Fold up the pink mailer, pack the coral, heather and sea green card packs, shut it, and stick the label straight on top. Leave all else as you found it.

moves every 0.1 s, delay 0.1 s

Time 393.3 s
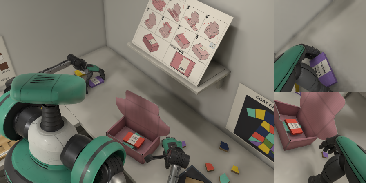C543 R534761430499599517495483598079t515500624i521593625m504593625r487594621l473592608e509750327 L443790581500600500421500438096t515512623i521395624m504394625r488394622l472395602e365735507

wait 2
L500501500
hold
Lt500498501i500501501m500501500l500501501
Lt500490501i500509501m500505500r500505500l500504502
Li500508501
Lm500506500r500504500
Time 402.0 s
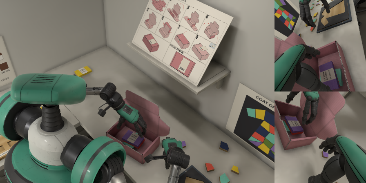C543 R534761429499599517495483598079t515500624i521593625m504593625r487594621l473592608e509750326 L496764464501600499407501538096t515512623i521396625m504393625r487393622l472396603e400741506

B466475493
B461472491
B459471490
B458471490
B461472491
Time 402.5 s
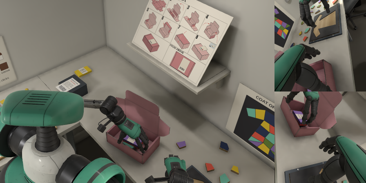C543 R535761404500599517498483598079t515500624i521593625m504593625r487594621l473592608e507750303 L498764441500600500408501540096t515512623i521396625m504393625r487393622l472396603e403741486

B465475492
B472480494
L500500502 B480486496
B491493498
hold
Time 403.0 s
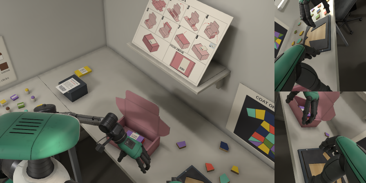C543 R535761381500598518500482598079t515500624i521593625m504593625r487594621l473592608e504751281 L499763418500600500410500543096t515512623i521396625m504393625r487393622l472396603e405741466

hold
hold
hold
hold
hold
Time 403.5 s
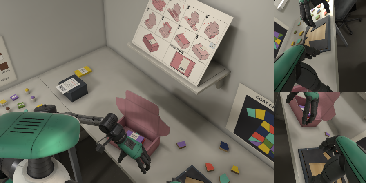C543 R535761381500599517500483599079t515500624i521593625m504593625r487594621l473592608e504751280 L499764419501600500410501543096t515512623i521396625m504393625r487393622l472396603e405741466

hold
R505499518502505506500t500501500i500499500m500499500r500499500l499502499 L495501522500495501500i500501500m500502500r500501500l500501500
R511498535505511511500t500504500i500498500 L490501542500490502500t500494501i500507500m500507500r500507500l501505503
R515497544506514514500t500509501i500496501m500498500 L487502555501488502500t500489501i500511500m500512500r500512500l501509504
R514498545506514514500t499500500i499500500m500499500 L487503555501488502500t500492501m500512501r500511500l500505502
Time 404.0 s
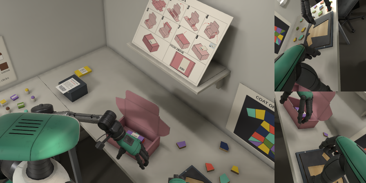C543 R537760387494598520508480598077t515501624i521592625m504593625r487593621l473591608e510749283 L497764426499600500407499537096t515510624i521399626m504396625r487396622l472399604e401740467

R514498543506514514500t500497500i500501500 L488502554501488502500t500495500m500506500r500504500
R514498543507514514500m500501500 L488502553500488503500t500495500i500502500m500501500r500503500l500501501
R513499542507514514500 L488501553500488503500t500484501i500508501m500503500
R513500543507514514500 L488502552501488502500t500498500i500501500m500501500
R513500542507514514500 L490506545501489502500i500497500
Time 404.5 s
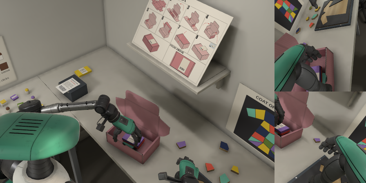C543 R543760409477592533536477590076t515501625i521592626m504592625r487593621l473591608e526745293 L491765453495600500401495516072t515496625i521410625m504407625r487407622l473405607e389737469

R513501542507514514500 L492510536501492502500
R512502541507514514500 L496517522501495501500i500498500
R512502541506515515500 L498522510
R511502541506515515500 L499526502t500501500
R511503541506514514500 L500524500e497505498
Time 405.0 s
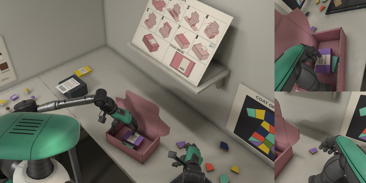C543 R549760431465580549562481576076t515501625i521592626m504593625r487593621l473591608e531752310 L488772469493600500400493504075t515498624i521408625m504407625r487407622l473406607e385738469

R510504541507514514500 L500519499
R509504540507514514500 L500512500
R508504540506514514500
R509505540505514514500
R508505539505514513500 L499507500
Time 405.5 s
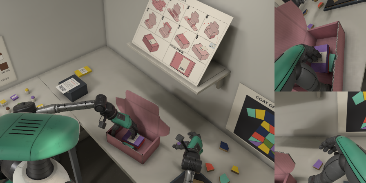C543 R554761451461565565581491557076t515501625i521592626m504593625r487593621l473591608e527762330 L488778469495600501400495504075t515499624i521408625m504408625r487407622l473406607e383739468

R506505534505512512500
R503503521
R502501508501503503500 Li500499500m500498501
hold
hold
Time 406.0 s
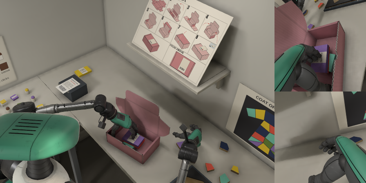C543 R557762465462555575590502544076t515501625i521592626m504593625r487593621l473591608e523765343 L488778469496600501400496504075t515499624i521408625m504409625r487407622l473406607e383739468

R500501501 Lm500498502
hold
Lm500497502
R501501501
hold
R501501502
Lm500496501
hold
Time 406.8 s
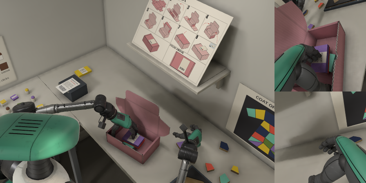C543 R557763465463555575590502544076t515501625i521592626m504593625r487593621l473591608e522765344 L489778469496600501400496504076t515499624i521407625m504409625r487407622l473406607e383739468

R501500500
R496500505t500504500i500496500m500495500r500495500l500495501 L499508500m500496502
R488500513500501500500l500495501 L499510500m499495502
R481501514m500495500r500495500l500497500 L499512500
R479501507t500503500i500496500m500495500r500495500l499501499 L498512500
R480501496t500503500m500495500r500495500l499503498
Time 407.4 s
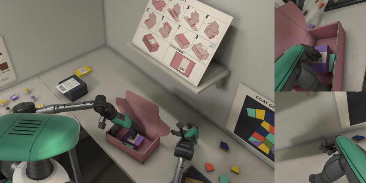C543 R553762468463554575590502543069t515505625i521589626m504588625r487588621l474583611e520766347 L489778469497600501400497504075t515499624i521407625m504409625r487407622l473406607e383740468

R480500487t500503500i500496500m500495500r500495500l499504498 L498512500i500501500m499494502
R478501483500500500500t500503500i500496500m500495500r500495500l499508498
R474501486t500503500i500496500m500495500r500495500 Lm499493502
R471501493t500503500i500496500m500495500r500495500
R469501501t500504500i500495500m500495500r500495500 Lm499492502
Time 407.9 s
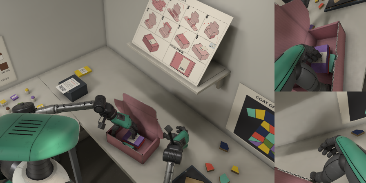C543 R541762462464554576591501542054t515512625i521582626m504580625r487580621l473588610e515771340 L489778469497600501400497504075t515499624i521408625m504409625r487407622l473406607e383740468

R471500507t501504500i500495500m500495500r500495500
R475501511t501504500i500495500m500495500r500495500 L498512500
R480501512t502503500i500494500m500495500r500495500 Lm500491502
R487501511t502502501i500494500m500495500r500495500
R491501510t502502501i500494500m500495500r500495500
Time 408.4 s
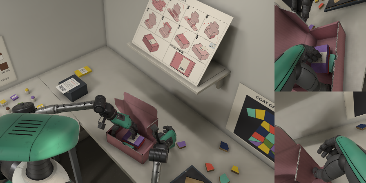C543 R528762464464554576590501543036t513523624i521575626m504572625r487572621l472590609e509774342 L489778469497600501400497504075t515499624i521408625m504409625r487407622l473406607e383740468

R494502509t501502501i500494500m500495500r500495500 Lm499491502
R495502508t501504500i500494500m500495500r500495500 Lm499490502
R495501508t501505500i500494500m500495500r500495500
R495501509t501505500i500494500m500499500r500495500
R495501510t501505499i500493499r500495500
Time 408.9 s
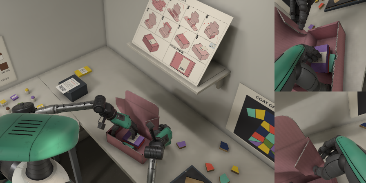C543 R525762467464554576590501543024t514527625i521565626m504567626r487564622l472590609e507774345 L489778469497600501400497504075t515499624i521408625m504409625r487407622l473406607e383740468

R496501509t502505500i500493500r500495500
R495502509t501505500i500499500 Lm500489502
R494502509t502509497i500494498m500495498r501495500
R494502509t504525490i499485494m501490496l500499500
R495502509t504527488i499484493r501494498 Lm501489502
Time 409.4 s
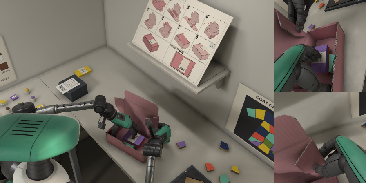C543 R524762470464555576591501542018t514532625i521561626m504567626r487563623l472590609e506774348 L489778469497600502400497504076t515499624i521408625m503408625r487407622l473406607e383740468

Rt503518492i499488495 Lm502489501
R496501506t503512495i499489495m500492497r501494498l501498500
Rt503512495i499488495r501495498
Rt503514494i499487495m500492497
Rt503515494m500492497l500499500 Lm502490502
Rt503516493i499486494m500491497r501496499l500499500
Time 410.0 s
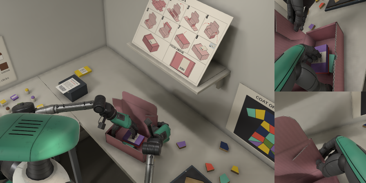C543 R524762471464555576591501542002t514544621i521556624m504563625r487561621l472586609e506774349 L489778469497600502400497503076t515499624i521408625m504407625r487407622l473406607e382740468

Rt504517492i499485493l500499500
Rt504518492i499484493m500490496l500498500
Rt503514494i500487495m500492497r501496499l500499500
Rt501505498i501496499m500497499r500499500
R496501504t500499500i501500500m500501500r500501500l500502500
Rt500498500i500501500m500501500l501500500
Rt500498500i499501499m500501499r500502500l501500500 Lm502491502
Rt501497500i499501499m501501499r500502500l501502500
Rt501491502i500506500m501504500r501506500l500505499
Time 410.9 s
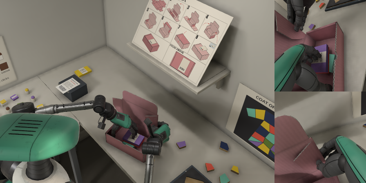C543 R523762471464555576591501542006t513543620i520560625m503566626r486563621l472585609e506774349 L489778469497600502400497503076t515499624i521408625m504407625r487407622l473406607e382740468

Rt502480504i500514500m501511500r500512500l500509498
Rt503470503i501521499m500516499r501514501l500510497
Rt503464501i501520500m500517500r501519500l500512495 Lm502492501
Rt503464497i501517500m500516500r501518500l500509495
Rt503467494i500514501m500515500r500517500 Lm502493501
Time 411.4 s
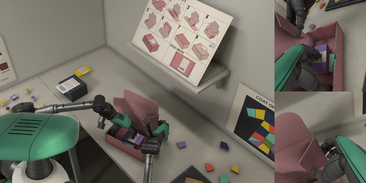C543 R522762472463554576590501543056t515512624i521582625m504584625r487580622l472598606e506774350 L488778470498600502400498503077t515499624i521408625m504406625r487407622l473406607e382740468

Rt500483498i500515501m500516500r500513500
Rt500497501i500514499m500513500r500514500 Lm501494502
Rt498505503r500510500
Rt498506502
R502501500t498504502
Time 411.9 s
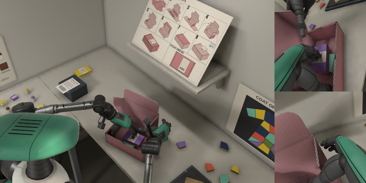C543 R522762472463554576590501543096t516485622i521605624m504606626r487606622l472601604e506774350 L489778470498600502400498503076t515499624i521408625m504407625r487407622l473406607e382740468

R505501497t499503501 Lm501494502
R509500494
R515498489
R521497485t500499500 L499511498
R527496480 L499510498m501495502
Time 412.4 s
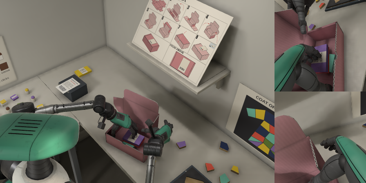C543 R525761470463554576590501543096t515489623i521606624m504606626r487607622l472601604e507774347 L489778470498600502400498503076t515499624i521408625m504407625r487407622l473406607e382740468

R531495478500499500500e519492479 L499508498
R526499479500495500500 L499507498
R516504482501491501500 L499507498
R502513487501486501500
R491518490502482501500 Lm501496501
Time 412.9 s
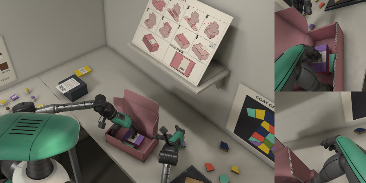C543 R536761459459554573588501548096t515488623i521606624m504606625r487607622l472601604e515770337 L489778470496600501400496504076t515499624i521408625m504406626r487407622l473406607e383739468

R486521492502480501500
R486521492502479501500
R486520492502480501500 Lm501497501
R487518493502482501500
R489514495501487501500 Lm501498501
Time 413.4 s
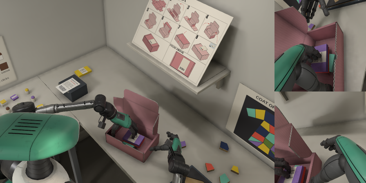C543 R529770454436551557567500574096t515488623i521606624m504606625r487607622l472601604e521766329 L488778470496600501400496504077t515499624i521408625m504406626r487407622l473406607e383739468

R494509497501491500500
R497504499
L499507498m501498501
hold
Lm501499501
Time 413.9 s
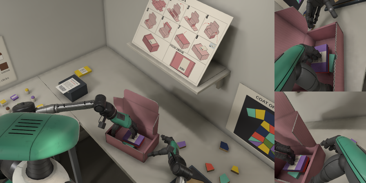C543 R526774452428550549556499583096t515488623i521606624m504606625r487607622l472601604e521766329 L488778470496600501400496504076t515499624i521408625m504406625r487407622l473406607e383739468

hold
Rt500499500i500502500
Rt500493497i500508496m500505497r500502499l499504498
Rt500485492i500518490m500513493r500509495l499508495
Rt501481487i500521485m500516489r500517489l499512491 Lm501500501
Rt498484488i500517487m500515489r500518487l498518484
Rt500490491i500510490m500511491r500511491
